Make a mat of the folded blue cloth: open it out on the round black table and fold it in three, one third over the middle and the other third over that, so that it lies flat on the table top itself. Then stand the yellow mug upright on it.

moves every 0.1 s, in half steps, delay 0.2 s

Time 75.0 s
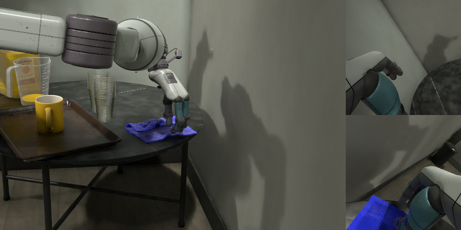C519 R508635620499600503552503415031t521532653i530583655m506584654e458553537 L397531699510599510429514431119t521514652i530370654m506370654e300554726

R500518500
R500510500
hold
hold
hold
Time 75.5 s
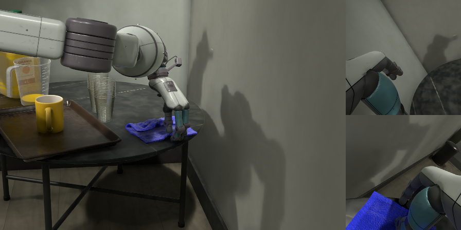C519 R508640619499600503552503415031t521532653i530583655m506584654e458556537 L397531699510599510429514431119t521514652i530370654m506370654e300554726

R498504503t500504500i500497500m500497500
R497504505t500505500i500495500m500495500
R497504505t500505500
R497504505t500505500i500495500m500495500
Rt500505500i500495500m500495500
R498502503t500505500i500495500m500495500
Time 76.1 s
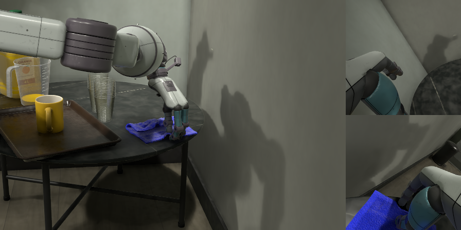C519 R508640620499600503552503415022t521537653i530579655m506579654e458556538 L397531699510599510429514431119t521514652i530370654m506370654e300554726

R497502505t500505500i500494500m500495500
R497504505t500506500i500494500m500495500
R498502503t500506500i500494500m500495500
R498502503t500506500i500494500m500495500
R498504503t500506500i500493500m500495500
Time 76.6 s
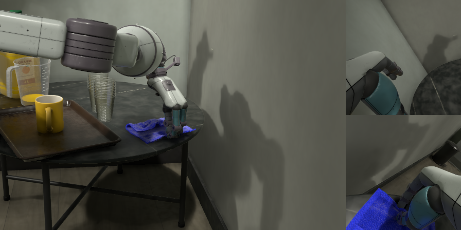C519 R507640621499600503552503415007t521544654i530571655m506571655e458556539 L397531699510599510429514431119t521514652i530370654m506370654e300554726

Rt500507499i500492499m500495500
Rt500508499i500492498m500494499
Rt500504499i500495498m500494499
Rt501511497i499491497m500497498
R499502502t502521492i499484494m501494496
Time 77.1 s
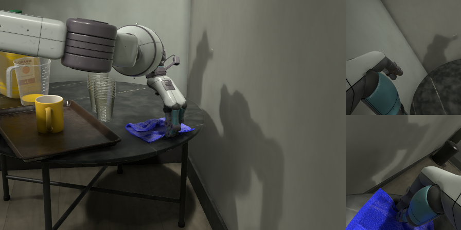C519 R507640622499600503552503415000t521547655i530566656m506565655e458556539 L397531699510599510429514431119t521514652i530370654m506370654e300554726

R497494505t504531488i498478491m501491495
R493484510t504533486i498477490m501490495
R487470523502500501500i497482492
R478462536i495484493e502484523
R469468549494500498500i496482492e499484548
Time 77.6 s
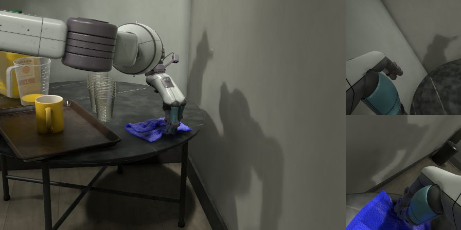C519 R505637623499600503552503415000t521553653i533559654m506565655e458556540 L397531699510599510429514431119t521514652i530370654m506370654e300554726

R464480560489500495500t505528488e496490570
R462496564484500492500
R465506559481500489500e486498589
R474512543485500490500e487490576
R484508528490500493500e491488549
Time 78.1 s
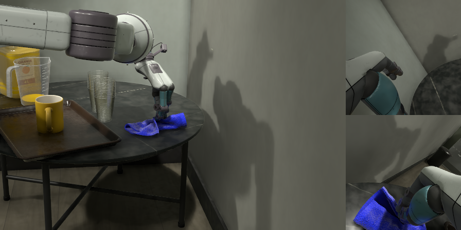C519 R497632638503600495552494415000t520552653i531560654m505565655e457553554 L397531699510599510429514431119t521514652i530370654m506370654e300554726

R492504512495500497500
L500500500
R501502498
hold
R500500500
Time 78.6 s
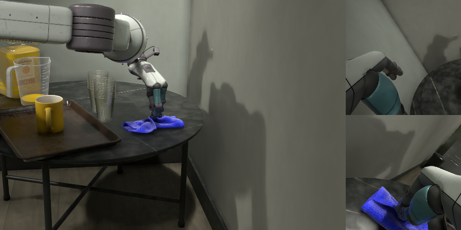C519 R494633642508599488551486415000t520552653i531560654m506565655e454552566 L397531699510599510429514431119t521514652i530370654m506370654e300554726

R500500500
Rt505524490i498485493m501492495
R499500502t503507496i499500499m500503498e500488507
R497502505t502488500i498517502m500512500e499482509
R497500508t501483501i496523502m500516500e498484513
R497500508t501478502i499517501m500515500e498490513
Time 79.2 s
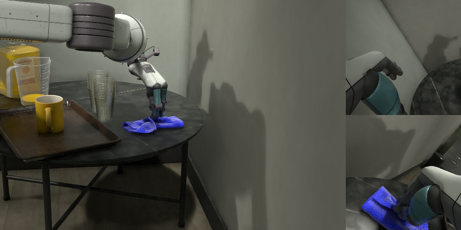C519 R494634643508599488551486415000t521554652i534561654m505568654e454551566 L397531699510599510429514431119t521514652i530370654m506370654e300554726

R494502508t500487501i498511500m500508500
R493498510t500494500i498505499m500502500
R493490510t500499500e498488513
R495478511500496500500e499468509
R493466510503490502500e503458495
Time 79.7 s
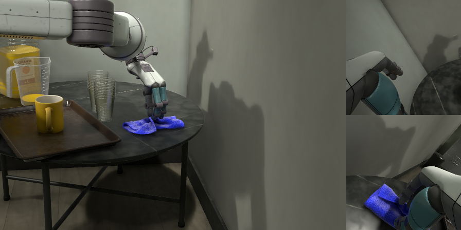C519 R492633645507599488551486415031t521532653i530583655m505584654e454549569 L397531699510599510429514431119t521514652i530370654m506370654e300554726

R494458506506476506500e510458468
R498456499509456508500e516460436
R501464496511438509500e518462416
R500476493506428509500e515466406
R498486492503422507500e511482404
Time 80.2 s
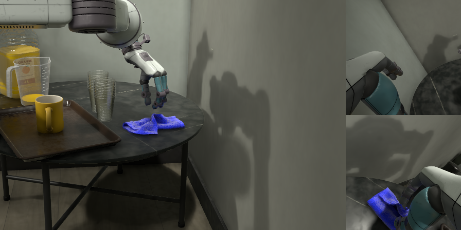C519 R491624647505600495572492431031t521532653i530583654m505584654e456539563 L397531699510599509429514431119t521514652i530370654m506370654e300554726

R499492490502420504500
R499496487502420504500
R499494487501420503500e499492401
R501494488502422501500e495494403
R499494490503426502500e493498411
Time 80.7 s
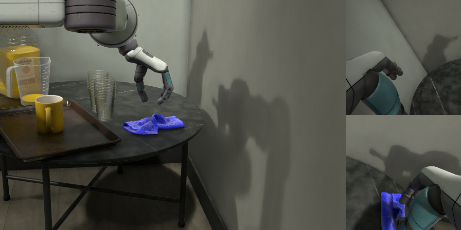C519 R490621644502600498600498497031t521532653i530583654m505584654e459534538 L397531699510599509429514431119t521514652i530370654m506370654e300554726

R499498490502438504500e492498430
R502498494501456503500
R502498497502474501500
hold
R501500498502498501500
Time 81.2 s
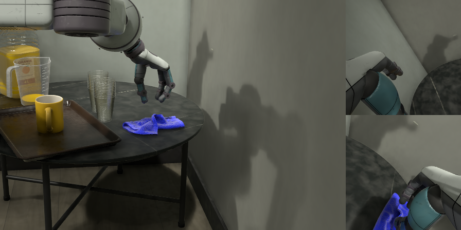C519 R490619642501600499586500551031t521532653i530583654m505584654e457532519 L397531699510599509429514431119t521514652i530370654m506370654e300554726

R500500500
hold
R501504496500508500500
R502506489502524501500
R504510483501544503500
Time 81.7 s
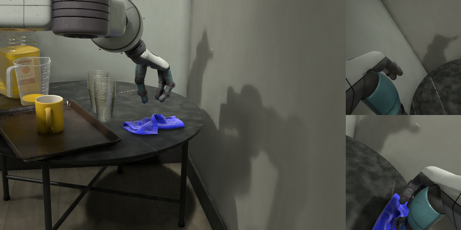C519 R490619642500600500585500552031t521532653i530583654m505584654e457533517 L397531699510599510429514431119t521514652i530370654m506370654e300554726

R504516476499562504500e505502532
R505520472499572504500e505500542
R505518472501576503500e506508545
R506518470501578503500e505514542
R506520470499576504500e504514544
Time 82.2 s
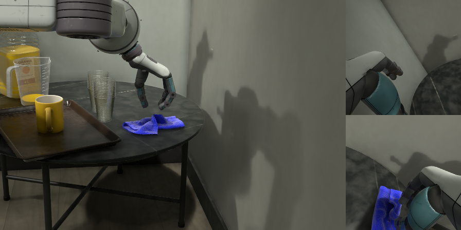C519 R491623636497600502600503503031t521532653i530583654m505584654e458534522 L397531699510599510429514431119t521514652i530370654m506370654e300554726

R504520469498576506500e503514545
R504518469498578503500e502518547
R505516475498568503500e502520537
R503514481498552503500e500514524
R501508488498532503500e500508522
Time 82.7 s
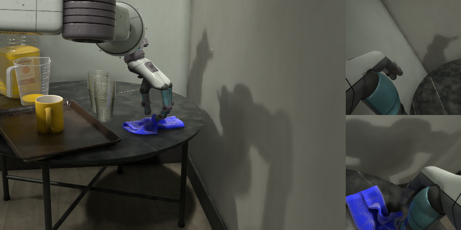C519 R493628628496600505577506437031t521532653i530583654m505584654e459538533 L397531699510599510429514431119t521514652i530370654m506370654e300554726

R501502496499514502500
R501500498
hold
hold
R500502500500486500500
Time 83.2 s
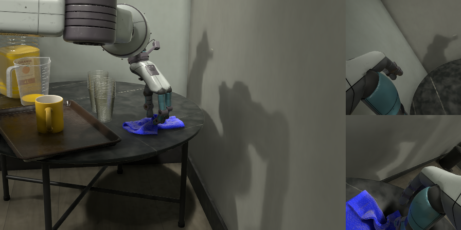C519 R493629625496600506563507422031t521532653i530583654m505584654e459541536 L397531699510599510429514431119t521514652i530370654m506370654e300554726

R500506500500470500500
R503512499502454501500
R504518501502444504500e499494456
R503524499502450504500e498496460
R502526501502464501500
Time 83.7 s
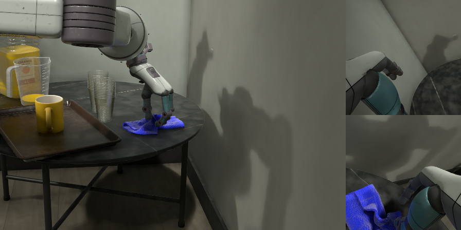C519 R494632625493600504581508441031t521532653i530583654m505584654e459541532 L397531699510599509429514431119t521514652i530370654m506370654e300554726

R500530500503482499500
R500530500
R500522500
R500512500500500500500
R500506500
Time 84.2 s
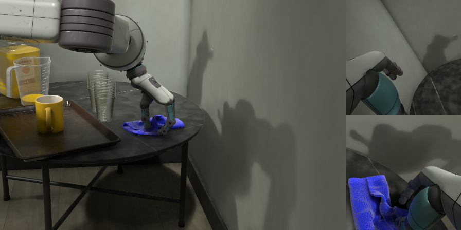C519 R494639626491600504591510461031t521532653i530583654m505584654e458542527 L397531699510599510429514431119t521514652i530370654m506370654e300554726

hold
hold
R497504501t500503500i500499500m500498500
R494504501t500506500i500496500m500495500
R494504501t500506500m500495500
R496504502t500506500i500496500m500495500
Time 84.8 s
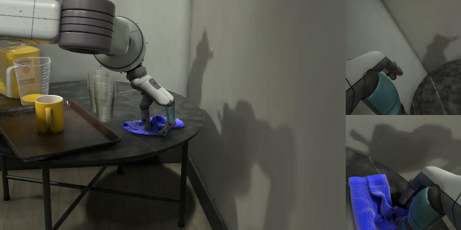C519 R493639626491600504591510461029t521533653i530583654m505583654e458543527 L397531699510599510429514431119t521514652i530370654m506370654e300554726

R496504502t500506500i500495500m500495500
R494502501t500506500m500495500
R494502501t501506500i500495500m500495500
R496504502t500506499i500495500m500495500
R496504502t500507499i500495500m500495500
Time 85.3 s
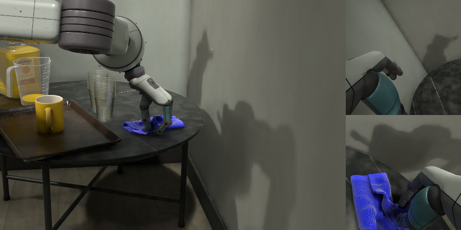C519 R492639626491600504591510461014t521541654i530576655m506574655e458543527 L397531699510599510429514431119t521514652i530370654m506370654e300554726

R494502501i500495500m500495500
R494502501t501505500i500495500m500494500
Rt500504500i500494500m500494500
Rt500505500i500494500m500494500
Rt500506499i500493499m500495499
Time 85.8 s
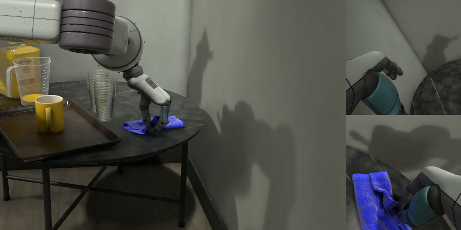C519 R491639627491600504591510461000t521548653i530569655m505566655e458543528 L397531699510599510429514431119t521514652i530370654m506370654e300554726

Rt500507499i500494499
R497504501t501509497i500494498m501496498
R492498502499496497500t502519493i499488495m501493496
R485490504498492496500t503529488i499482492m501489495e501488503
R478478507496486492500t504529488i499480491m501490495e501482503
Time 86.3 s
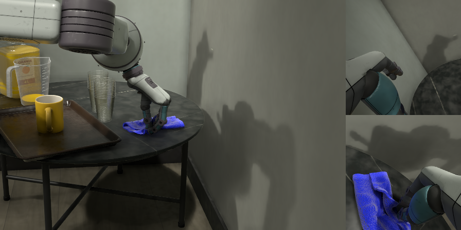C519 R491639627492600504592509461000t521550654i530563655m506563655e458543528 L397531699510599510429514431119t521514652i530370654m506370654e300554726

R474466509496484488500i498481491e500482500
R477472506497486491500e500486500
R484482506497490493500
R492490504i495482492
hold
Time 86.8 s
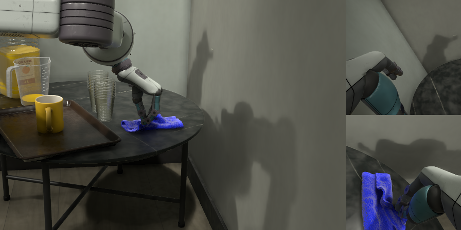C519 R485633628499600500596501472000t521555653i534562655m506558653e458539527 L397531699510599510429514431119t521514652i530370654m506370654e300554726

Ri493484493
hold
hold
Ri496481492
hold
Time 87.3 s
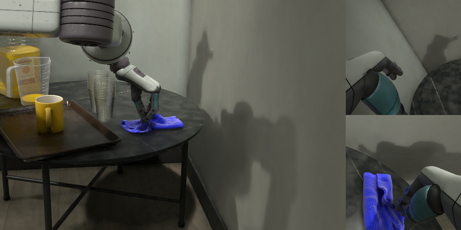C519 R485632629500600500596500473000t519559651i531563655m506560654e459539527 L397531699510599510429514431119t521514652i530370654m506370654e300554726

hold
Rt501493502i496502501m500504501
Rt500492502i496505501m500505501
Rm499505501
Rt500493501i499502500m499504501
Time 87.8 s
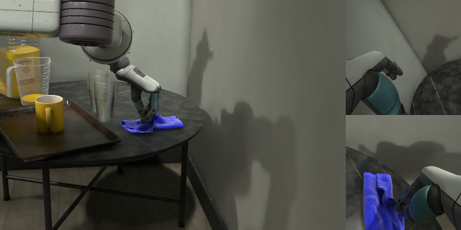C519 R485632629500600500596500473000t520558652i533563655m506561654e459539527 L397531699510599510429514431119t521514652i530370654m506370654e300554726

Ri500501500
Rt500493501m499504502
Rt500494501i501500500m499504502
Rt500495501
R500500500500498500500t500495501m499504502
R492500504499488497500
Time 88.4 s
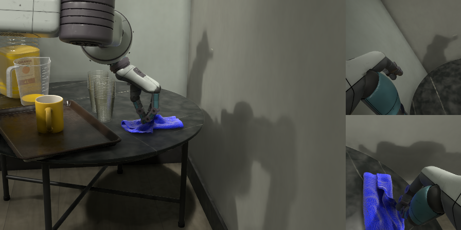C519 R485632629500600500596500473000t519557650i532564655m505562654e459539527 L397531699510599510429514431119t521514652i530370654m506370654e300554726

R482498509499476497500t500497500
R471496519499460494500
R462494525500448493500t501506497i500495498m500497498e497490479
R456502526501440488500t502517493i499489495m501493496e497492469
R456510526503440488500t503523490i499485493m502491495e496502471
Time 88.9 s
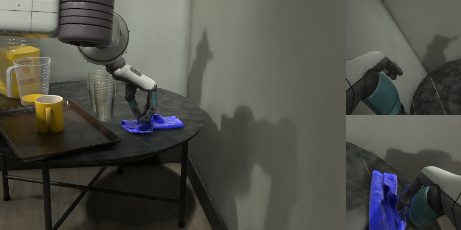C519 R481631631503600500600497491000t518552651i533565655m504566656e458539525 L397531699510599510429514431119t521514652i530370654m506370654e300554726

R464516521504450491500t503516494i498490496m502494497e496506473
R473516515503462492500t502505498i497498499m501497498e497504479
R484510509502478497500t500496502i497506503m501499500e498502484
Rt499490503i499507503m500500501e499504494
hold
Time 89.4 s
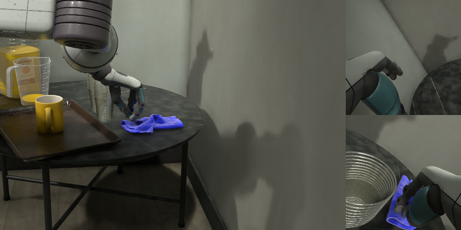C519 R471634637511599504591488539000t519562647i534558652m504565654e458538519 L397531699510599510429514431119t521514652i530370654m506370654e300554726

Rt499491502i501505502
R500498500500498500500i502505502m500501500
R506494499500490500500t499488503i503508503m499504501
R511490498499478502500t499483502i502512502m499510501
R521484495497458505500t500481502i499516501m500514501
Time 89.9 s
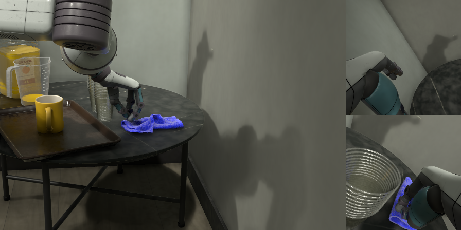C519 R470634638511599505590488542000t518557648i533564655m504565655e458538518 L397531699510599510429514431119t521514652i530370654m506370654e300554726

R528480495496440507500t501485501m500513499e487472448 L500500500
R529480493497436505500t502492501i499510500m502508499e489464456
R523486494496438502500t502498501i498502499
R521494495496444502500i498500498m501500500
R518494498499454502500t501501501
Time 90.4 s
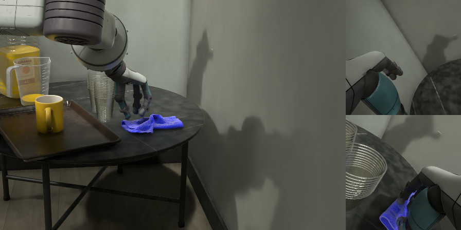C519 R475630637506600505565492576027t518534651i534582657m504581655e455533508 L397531699510599510429514431119t521514652i530370654m506370654e300554726

R514494497500462500500t501501501i499499499m500499500e499468509
R511498498499466502500e501476510 Le496496499
R513498499499468502500i499499500e500502500
R514502497498466499500t501501500m501500499e501530491
R514502497498464499500e502548489 Le500502500
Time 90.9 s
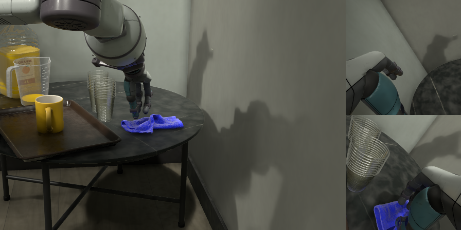C519 R480629636503600505528495596026t520534653i531581655m505581655e455525507 L397531699510599510429514431119t521514652i530370654m506370654e300553726

R512498496497464501500t501501500e501556491 Le501500498
R511498495499462502500e501548498
R513502495497456501500e504538512
R517500497498446499500e507536526
R518498498498438499500e510534543
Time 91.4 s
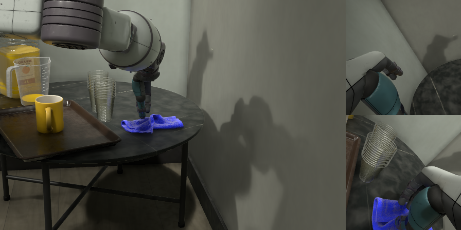C519 R483629635502600504495496600025t521535653i531581655m506581654e455537506 L397531699510599510429514431119t521514652i530370654m506370654e300554726

R521498497496432499500e513526564
R522500496496428499500e514522579
R524500497496426499500e512516590
R525500495494426498500e510510600
R524496497494426498500e505506604
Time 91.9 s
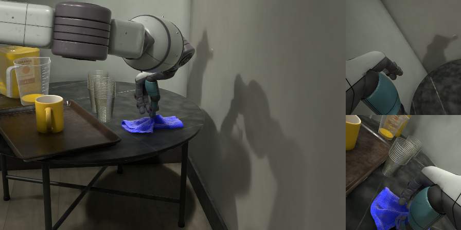C519 R488628634501600504440497580025t521536653i530581655m506581654e457545519 L397531699510599510429514431119t521514652i530370654m506370654e301554726

R519498496492432497500e501502599
R516500498492450497500
R511500498494468498500
R506500499497484498500
hold
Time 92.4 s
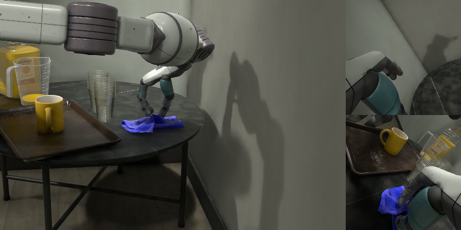C519 R494628633499600502405499530025t521536653i530581655m506581654e458547542 L397531699510599510429514431119t521514652i530370654m506370654e300554726

hold
hold
hold
hold
hold
